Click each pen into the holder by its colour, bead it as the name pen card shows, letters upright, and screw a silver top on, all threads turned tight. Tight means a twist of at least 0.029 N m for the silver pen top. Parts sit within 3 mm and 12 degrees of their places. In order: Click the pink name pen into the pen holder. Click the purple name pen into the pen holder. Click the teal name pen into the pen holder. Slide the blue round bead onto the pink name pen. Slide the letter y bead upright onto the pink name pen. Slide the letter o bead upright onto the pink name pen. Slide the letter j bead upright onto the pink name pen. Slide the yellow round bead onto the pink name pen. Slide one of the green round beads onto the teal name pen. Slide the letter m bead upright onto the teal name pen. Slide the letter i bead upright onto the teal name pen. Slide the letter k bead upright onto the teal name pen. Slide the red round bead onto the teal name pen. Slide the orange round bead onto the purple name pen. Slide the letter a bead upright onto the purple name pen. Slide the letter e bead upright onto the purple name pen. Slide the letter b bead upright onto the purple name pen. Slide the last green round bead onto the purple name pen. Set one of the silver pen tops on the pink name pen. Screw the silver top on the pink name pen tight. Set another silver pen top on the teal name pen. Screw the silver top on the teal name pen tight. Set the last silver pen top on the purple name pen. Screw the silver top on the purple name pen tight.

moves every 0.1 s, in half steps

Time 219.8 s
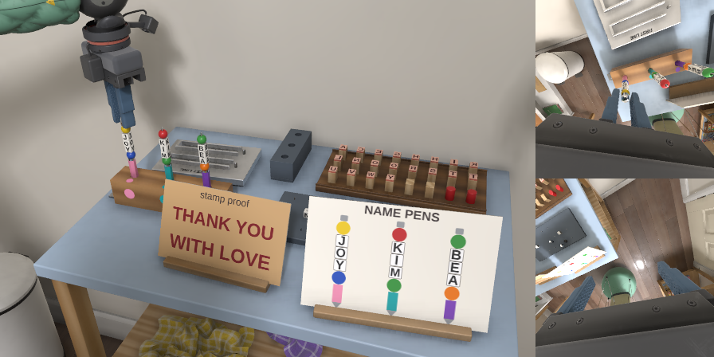C532 R586560356500600500584500446110e622533237 L437601451500600500565500424020e322553398

hold
hold
hold
L501494497
L501490496500492500500
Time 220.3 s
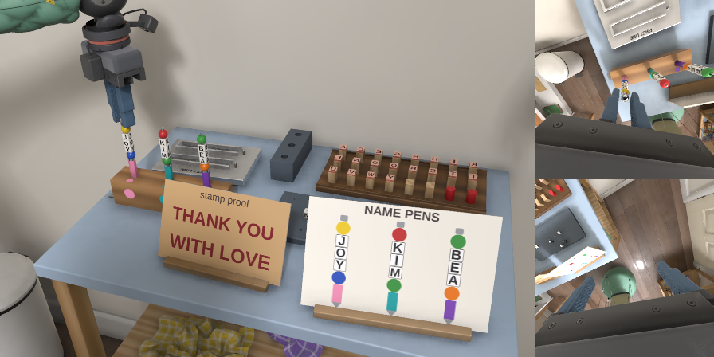C532 R586560356500600500584500446110e622533237 L437600450500600500566500425020e322553398

L499492496500456500500e510492505
L499494496500416500500e510492505
L501496497500398500500
L501498497500394500500e512490504
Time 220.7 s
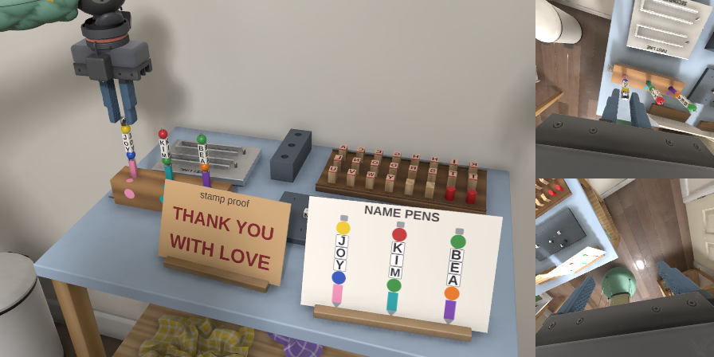C532 R586560355500600500584500446110e622533237 L437600450500600499598500478020e321552398

L501498497500394500500
L501494497500394500500
L499496498501392502500e510490505
L499496496501394502500
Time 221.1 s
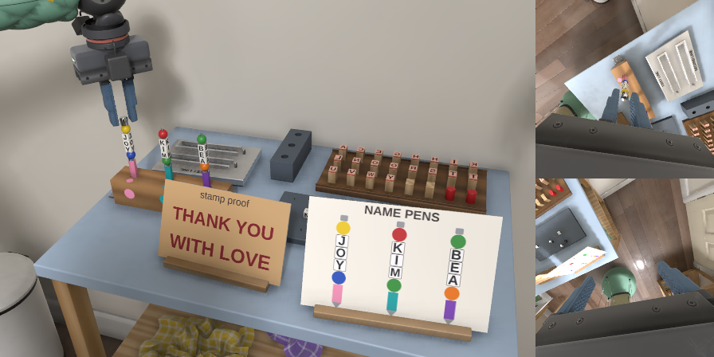C532 R586560356500600500584500446110e622533237 L437600450500600500583500556020e322550397

L501496496500394500500e512488504
L501498497500396500500
L501496497502394499500e512490504
L501496497502394499500
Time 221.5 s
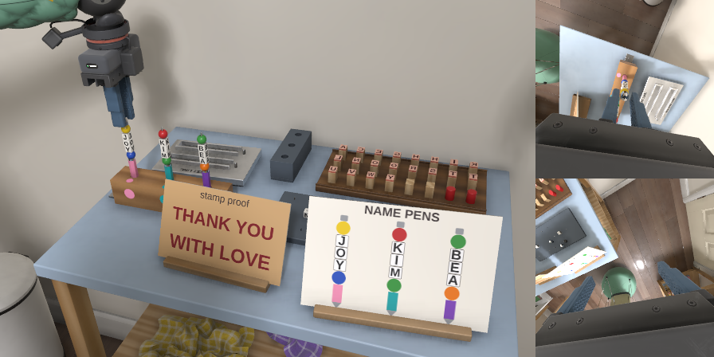C532 R586560356500600500584500446110e622533237 L437600450500600500527500596020e322548397

L499496498500394500500e512488504
L499496498500394500500
L501494496500392500500
L501498496500394500500e512488504
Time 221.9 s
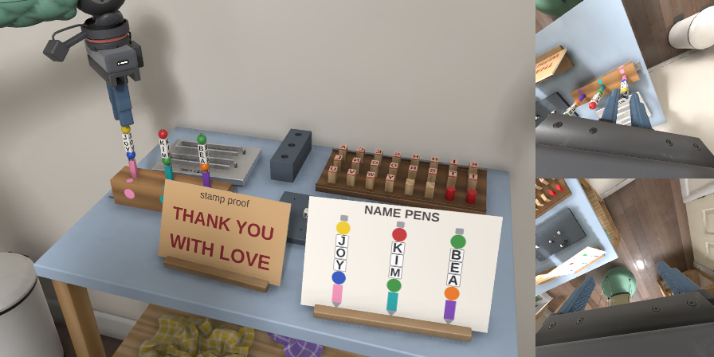C532 R586560355500600500584500446110e622533237 L437600450500600500440500580020e322547396

L501498497500396500500
L501494497500396500500e516484505
L499496498500394500500
L499496496500394500500
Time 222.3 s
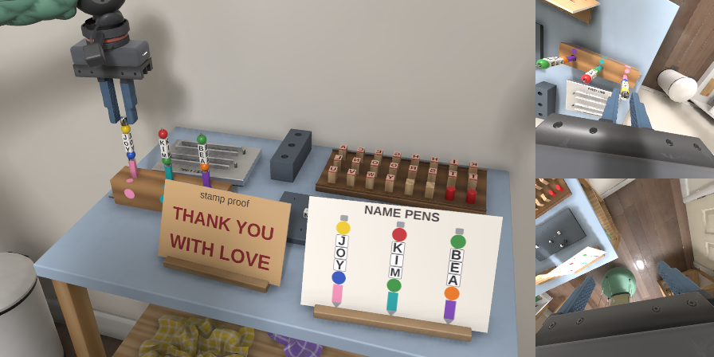C532 R586560355500600500584500446110e622533237 L437600450500600500401500512020e322544396

L499496496500396500500e514484504
L501496497500396500500
L501494497500394500500
L501498497500392500500e516486505
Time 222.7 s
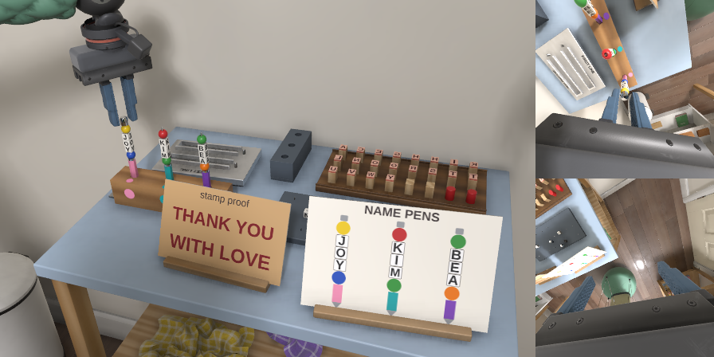C532 R586560355500600500584500446110e622533237 L437600450500600500416500445020e322542395

L501496497500394500500
L501494496500392500500
L499498496498394501500e516484505
L499498498500402500500
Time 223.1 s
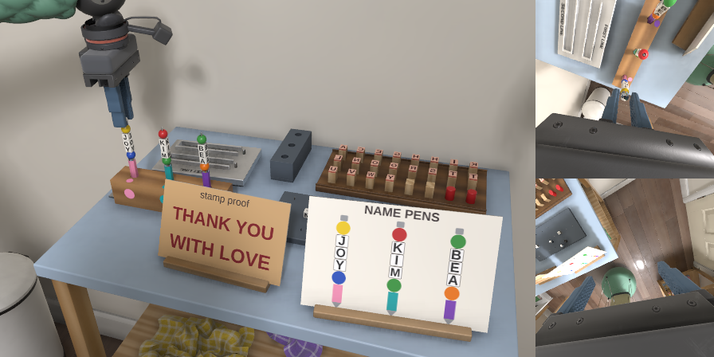C532 R586560356500600500584500446110e622533237 L437600450500600500492500400020e322540395

L501494497501440502500
L501496496500480500500
hold
L499496498500500500490
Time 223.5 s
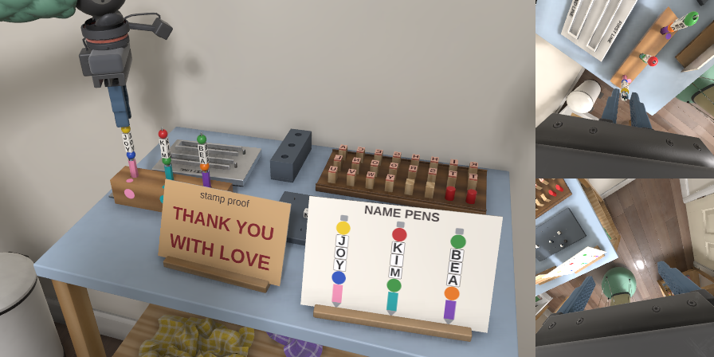C532 R586560355500600500584500446110e622533237 L437600450500600500510500400020e323539394

L499496498
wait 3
L501496497500500500497
hold
hold
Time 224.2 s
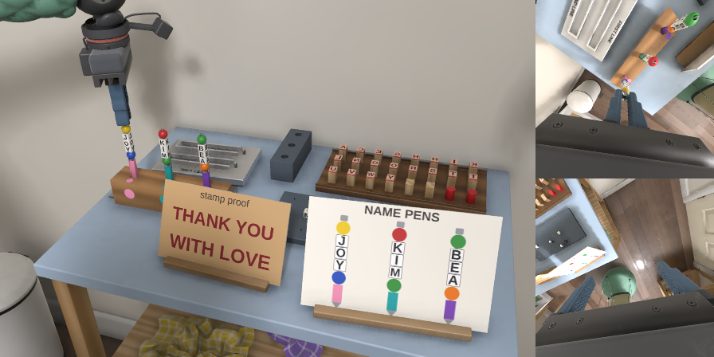C532 R586560355500600500584500446110e622533237 L437600450500600500510500400012e323539394

L499496496500546500500e513500508
L499496496500592500500
L501496497500606500500e512510511
L501496497502604499500
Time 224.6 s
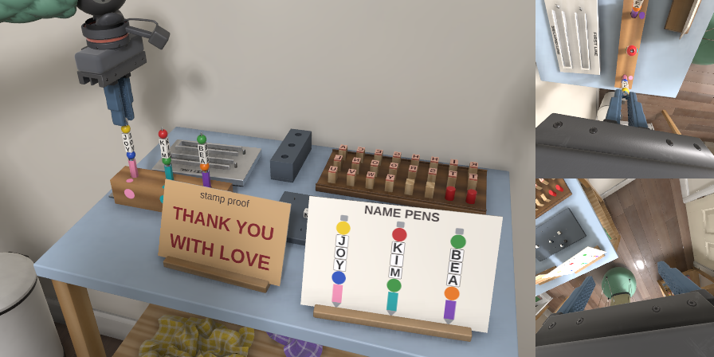C532 R586560356500600500584500446110e622533237 L437600450500600500448500414012e323540395

L501496497502608499500e510508509
L499496498500608500500
L501496497500608500500e512506511
L501496497500604500500
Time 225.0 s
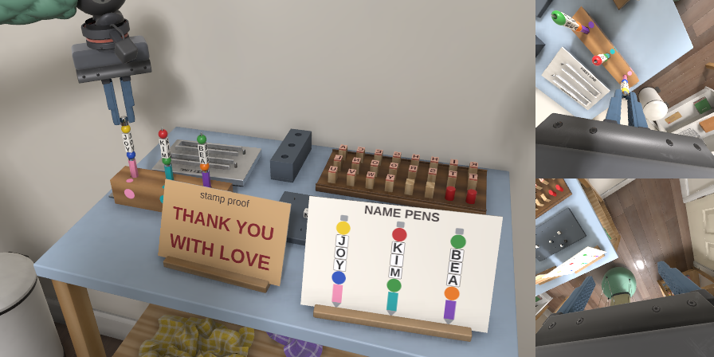C532 R586560355500600500584500446110e622533237 L437600450500600500402500479012e322543396

L501496496502606499500e511508509
L499496496502606499500
L499496498500608500500e511506509
L501496497500608500500
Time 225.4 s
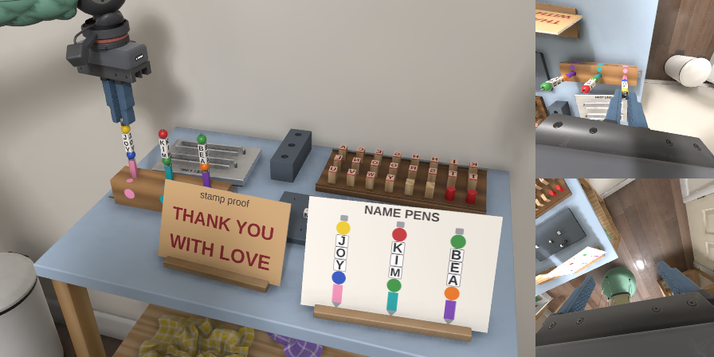C532 R586560355500600500584500446110e622533237 L437600450500600500418500557012e322545396

L501496497500606500500
L499496498500606500500e510508509
L499496496500608500500
L501496496502606499500e511502507
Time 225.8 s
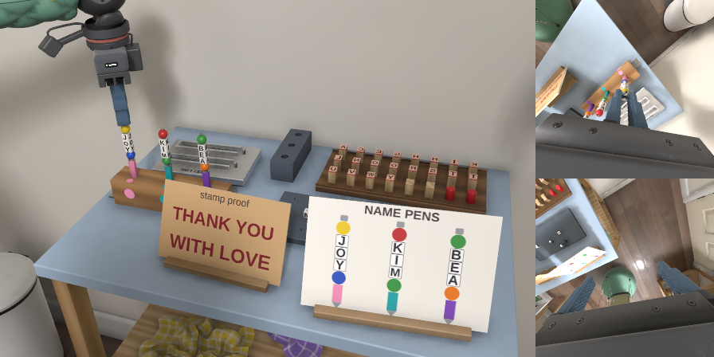C532 R586560355500600500584500446110e622533237 L437600450500600500486500599012e322548397

L501496497502606499500
L501496497500604500500
L499496498500606500500e511504509
L499496498500608500500
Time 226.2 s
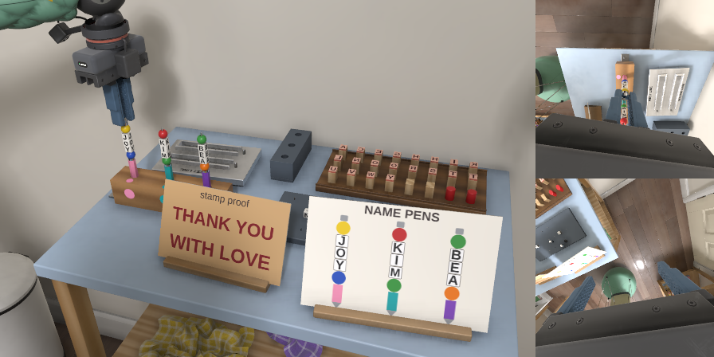C532 R586560356500600500584500446110e622533237 L437600450500600500562500579012e321549397

L501496497500608500500
L501496497500606500500e511504509
L501496497500606500500
L501496496500608500500e511504509
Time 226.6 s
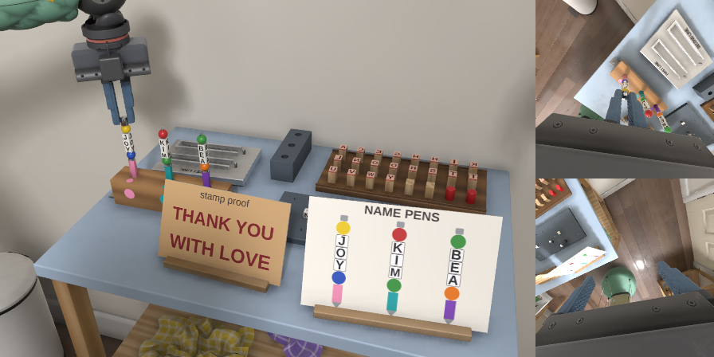C532 R586560355500600500584500446110e622533237 L437600450500600499600500508012e322551398

L499496496502608499500
L499496498502606499500e511504507
L501496497500608500500
L501496497500598500507
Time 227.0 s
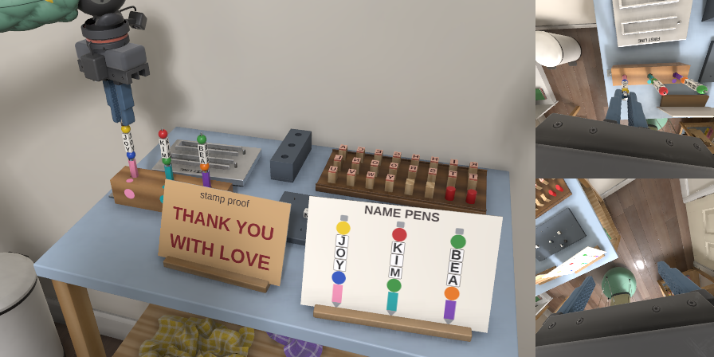C532 R586560355500600500584500446110e622533237 L437600450500600500581500442012e321552398

L499496498500562500500e513498508
L499496498500520500500
hold
hold
hold
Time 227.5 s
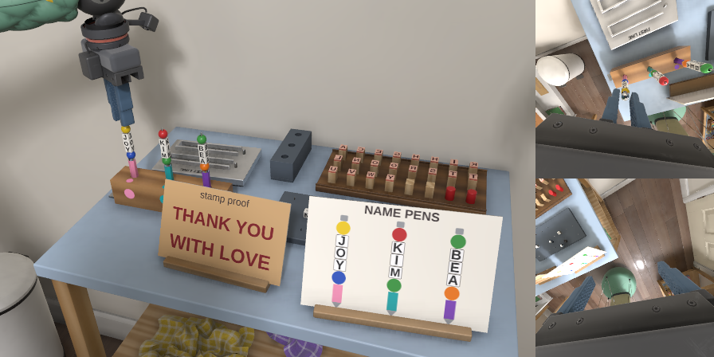C532 R586560355500600500584500446110e622533237 L437600450500600499562499422019e321552398

L501496496501454502500
L501496496501410502500
L501496497500394500500e513494506
L501496497500394500500
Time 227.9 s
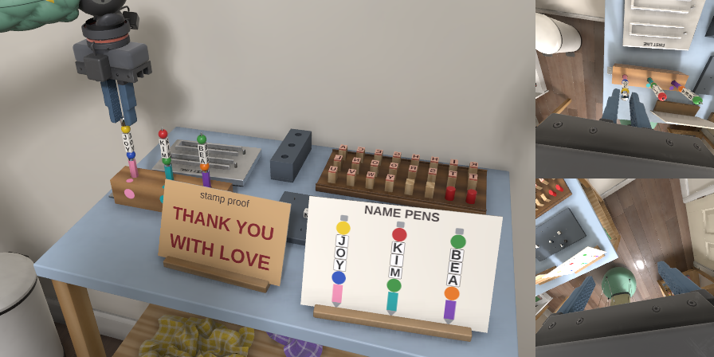C532 R586560356500600500584500446110e622533237 L437600450500600499594500465019e322552398

L501496496500392500500e512488504
L501496496502392499500
L499496498502390499500e512490504
L499496498500390500500
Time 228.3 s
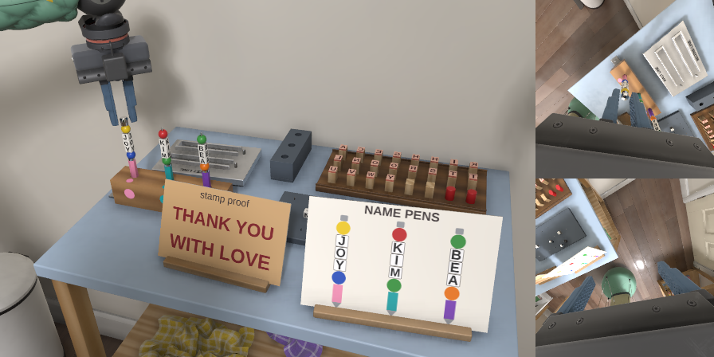C532 R586560355500600500584500446110e622533237 L437600450500600500594500534019e321550397

L501496497500390500500e512486504
L501496497500392500500
L501496497500392500500
L499498496500394500500e512490504
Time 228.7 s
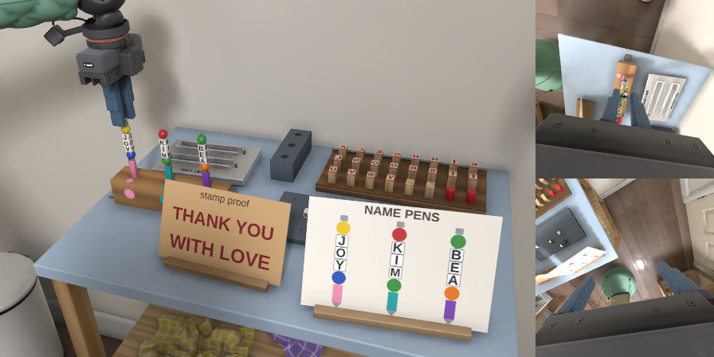C532 R586560355500600500584500446110e622533237 L437600450500600500528500596019e322549397

L499496498500394500500
L501494497500394500500
L501496496500392500500e512488504
L501496496500394500500
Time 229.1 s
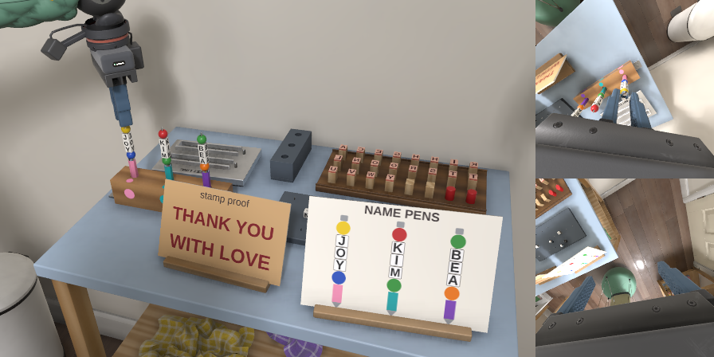C532 R586560356500600500584500446110e622533237 L437600450500600500449500586019e322547396

L501496497500392500500
L499496498500392500500e514486504
L499496498501394502500
L501496496501390502500
